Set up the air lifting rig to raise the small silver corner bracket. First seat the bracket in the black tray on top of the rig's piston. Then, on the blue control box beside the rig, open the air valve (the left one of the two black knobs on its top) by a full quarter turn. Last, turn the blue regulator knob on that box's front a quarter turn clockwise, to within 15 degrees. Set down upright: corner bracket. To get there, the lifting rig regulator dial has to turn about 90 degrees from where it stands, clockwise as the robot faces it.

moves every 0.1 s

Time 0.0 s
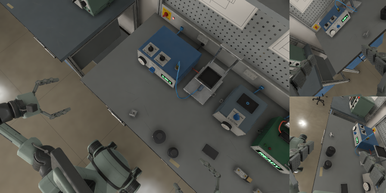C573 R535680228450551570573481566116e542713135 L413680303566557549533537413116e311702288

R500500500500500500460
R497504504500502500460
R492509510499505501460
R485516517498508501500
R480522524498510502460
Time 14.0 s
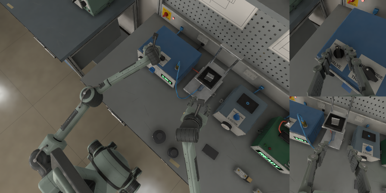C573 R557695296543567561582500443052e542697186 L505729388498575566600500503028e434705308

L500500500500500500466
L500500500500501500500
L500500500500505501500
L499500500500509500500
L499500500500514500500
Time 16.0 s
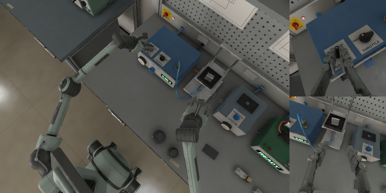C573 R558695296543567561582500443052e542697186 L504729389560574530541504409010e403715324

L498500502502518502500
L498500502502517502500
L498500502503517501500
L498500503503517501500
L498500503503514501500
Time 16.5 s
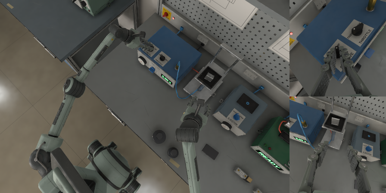C573 R557695296543567561582500443052e542697186 L503729389567574510507507400010e410712322

L498500502503510501500
L498500502502505501500
hold
hold
L498499502502501502528
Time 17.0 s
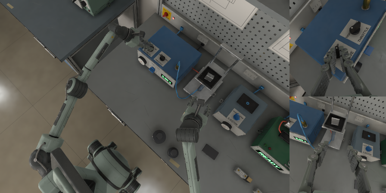C573 R557695296543567561582500443052e542697186 L503729389567574506501508400010e414709320

hold
L498498502
L497498502501500501500
hold
L498498500
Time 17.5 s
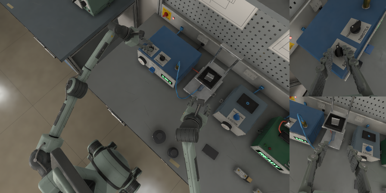C573 R557695296543567561582500443052e542697186 L502728390566574507501508400032e414707319

L497493499499500500500
L492485498498498499500
L487478497496497498500
L483475495493496497500
L482478489489494494500
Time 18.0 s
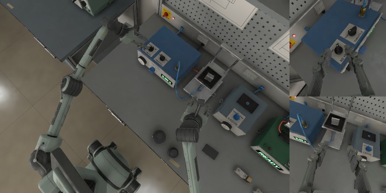C573 R558695296542567561582500443052e542697186 L496718388569572504507500400038e409706321

L480486483486493493500
L481495480485492493500
L484500477484492493500
Re500501500 L484503476484492492500e464530505
L485504477484492492500
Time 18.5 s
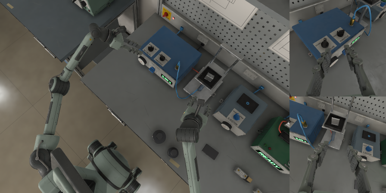C573 R557695296542567561582500443052e542697186 L486716376579562498521471407038e387719326

L487505478484492493500
L489506480484492493500
L491509483484492492500
L493511485484492492500
L496513487484492493500
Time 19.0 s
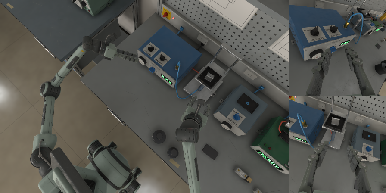C573 R557695296542567561582500443052e542697186 L481720366587549496529442424038e370731325

L497514488485492493500
L499516490485492492500
L501518492485492492500
L503518494485492493500
L504519495485492493500
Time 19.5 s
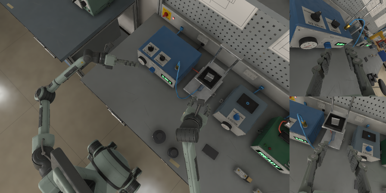C573 R557695296542567561582500443052e542697186 L482729361594535499529419450038e358740321

L504520496485492493500
L505521496485491493500
L506521496485491493500
L507522497485492492500
L510522498485492492500
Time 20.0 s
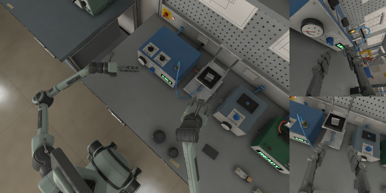C573 R557695296543567561582500443052e542697186 L485741359597521506522405480038e352747317

L515522499486492493500
L523521501488492494500
L529520504489493495500
L527513505493496497500
L521507505497498499500
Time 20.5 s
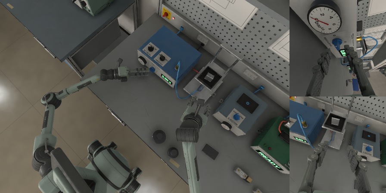C573 R557695296543567561582500443052e542697186 L498751361598514514514401501038e361754317

L516503505
L513503503
L507502502500500500500
hold
hold
hold
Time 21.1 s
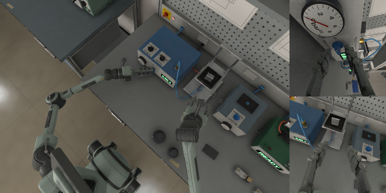C573 R557695296543567561582500443052e542697186 L503752362598514514514401502038e366755317

L500499499500499500462
hold
hold
L500501500
hold
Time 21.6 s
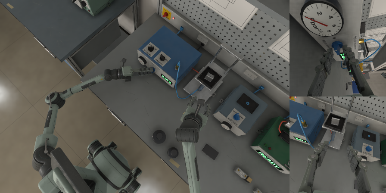C573 R557695296543567561582500443052e542697186 L503752362598514515514401502021e366755318

hold
L500501500503500503500
L500501500507500506500
L500500499509500509500
L500500499511500512500
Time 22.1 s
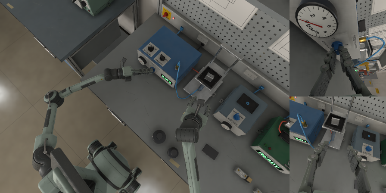C573 R557695296543567561582500443052e542697186 L503752362596521517522403493010e366750319

L500500499513501512500
L500500499513501512500
L500500499512501512500
L500501499512501511500
L500501499513502511500
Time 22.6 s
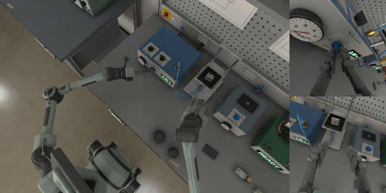C573 R557695296543567561582500443052e542697186 L503751361589538524544415470010e368743322

L500501499513502512500
L500501499512501512500
L500501499512502512500
L500501500512502512500
L500501499512502512500
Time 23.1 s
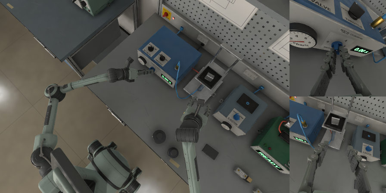C573 R557695296543567561582500443052e542697186 L503751361580551533561437451010e373739324

L500501499512502512500
L500501500512502512500
L500501500512502513500
L500501500512502513500
L500501500512502512500
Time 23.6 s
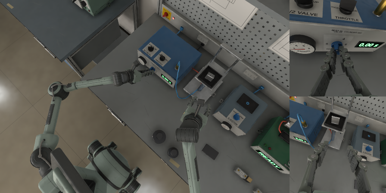C573 R558695296543567561582500443052e542697186 L503751361567559545571467438010e380734325

L500501500512502512500e511489502
L500501500512502513500
L500501500511502512500
L500501500509502510500
L500501500507501508500
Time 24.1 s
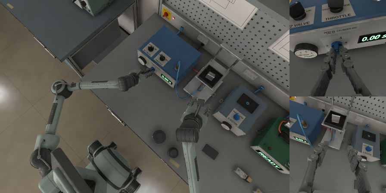C573 R557695296543567561582500443052e542697186 L503751361555561557573498432010e386730326

L500501500504500505500
hold
hold
hold
L500501500499501500534
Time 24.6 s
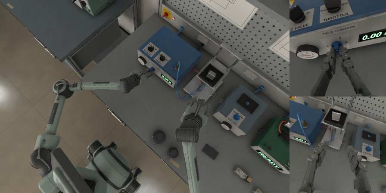C573 R557695296543567561582500443052e542697186 L504751361552561560573504432010e388729326

hold
hold
hold
hold
L500499500
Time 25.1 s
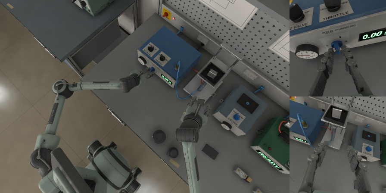C573 R557695296543567561582500443052e542697186 L503751361552562559573504432028e388729326

hold
hold
hold
L500499499
hold
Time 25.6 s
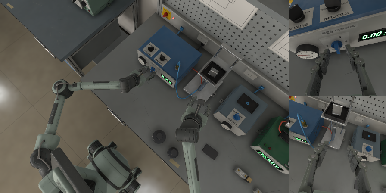C573 R557695296543567561582500443052e542697186 L503751361552562559573503431044e388729326

hold
L498498499
L494494494
L490489489
L487485485
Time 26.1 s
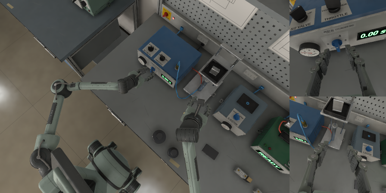C573 R557695296543567561582500443052e542697186 L501748358552562559573503431044e385728326

L485483482
L483482481
L482481480
L482481480
L483482479
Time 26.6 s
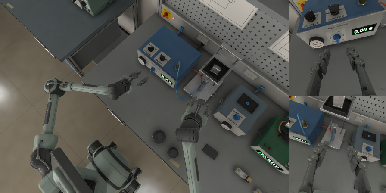C573 R557695296542567561582500443052e542697186 L491738347553561559573503431044e379724326

L482481480e490489500
L482481480e490486500
L482481480e492489500
L483481480
L482481480
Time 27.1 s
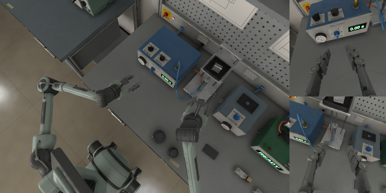C573 R557695296543567561582500443052e542697186 L481727336553561559573503431044e373719326

L483482481
L487485485
L491490489
L495495494
hold
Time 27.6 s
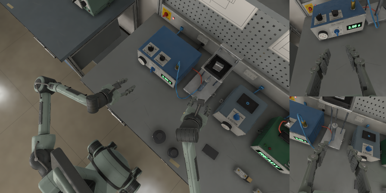C573 R557695296543567561582500443052e542697186 L475720329553562559573503431044e371716326

hold
hold
hold
hold
hold
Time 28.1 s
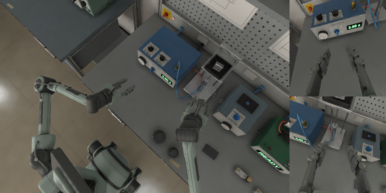C573 R557695296543567561582500443052e542697186 L475720329552562559573503431044e371715326

hold
hold
hold
hold
hold
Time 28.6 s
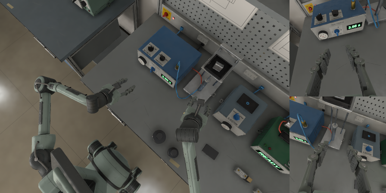C573 R557695296543567561582500443052e542697186 L475720329552562559573503431044e371715326

done
